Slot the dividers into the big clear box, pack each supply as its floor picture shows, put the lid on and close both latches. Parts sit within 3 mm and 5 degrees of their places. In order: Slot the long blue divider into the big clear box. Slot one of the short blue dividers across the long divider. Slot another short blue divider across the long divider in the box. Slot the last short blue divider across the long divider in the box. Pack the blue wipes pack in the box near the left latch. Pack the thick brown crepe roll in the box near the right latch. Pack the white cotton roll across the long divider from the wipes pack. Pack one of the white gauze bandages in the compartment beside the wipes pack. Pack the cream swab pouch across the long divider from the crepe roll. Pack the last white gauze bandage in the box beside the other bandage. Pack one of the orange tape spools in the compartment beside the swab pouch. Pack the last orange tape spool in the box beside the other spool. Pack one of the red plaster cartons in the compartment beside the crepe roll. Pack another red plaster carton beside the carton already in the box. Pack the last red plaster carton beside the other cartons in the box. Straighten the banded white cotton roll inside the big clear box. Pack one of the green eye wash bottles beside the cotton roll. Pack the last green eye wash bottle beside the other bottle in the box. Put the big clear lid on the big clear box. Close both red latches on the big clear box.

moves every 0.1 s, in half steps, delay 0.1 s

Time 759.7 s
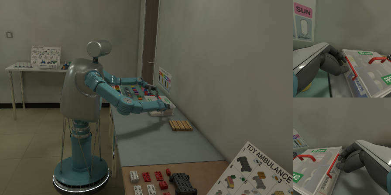C518 R546656679481550585598500522010t515535624i521560625m504560625e473626591 L526657771518550415402500479013t515467624i522437626m504439625e421639806

R508488471m500501500 L494488530i499502499
R504492482 L496490518
hold
L500500500
R500500500
hold
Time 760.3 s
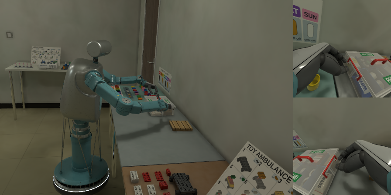C518 R547654675481550585598500522012t515534624i521561625m504561625e472625589 L525655775518550415402500479012t515467624i521439625m504439625e421638807

hold
R499484491t500494500i500506500m500506500 L496484507t500506500i500494500m500494500
R497466482t500488500i500511500m500511500 L489466513t500512500i500488500m500488500
R495452477t500484500i500515500m500515500 L485452518t500515500i500485500m500485500
R493448477e493466477 L485450520
R494448473 L486448523
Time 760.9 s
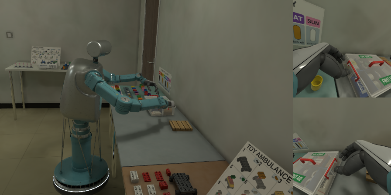C518 R546646671481550584598500522040t515519624i521575625m504575625e471620585 L522646779518550415402500479040t515481624i521425625m504425625e418634810

R496450473 L484448522
R496456480 L487456519
R497466484 L491468514t500501500
R499482491 L496482507
R499494497
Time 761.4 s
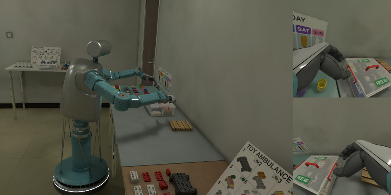C518 R545636666481550584598500522045t515517624i521577625m504577625e469615581 L519636783518550415402500479045t515483624i521423625m504423625e417630813

hold
L500500500
hold
hold
hold
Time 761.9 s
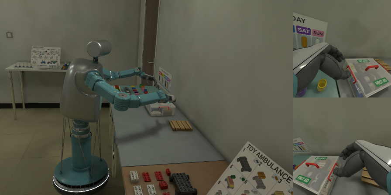C518 R545636666481550584598500522045t515517624i521577625m504577625e469615581 L519636783518550415402500479045t515483624i521423625m504423625e417630813

hold
hold
hold
hold
hold
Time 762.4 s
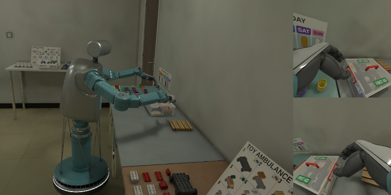C518 R545636666481550585598500522045t515517624i521577625m504577625e469615581 L519636783518550415402500479045t515483624i521423625m504423625e416630813

done
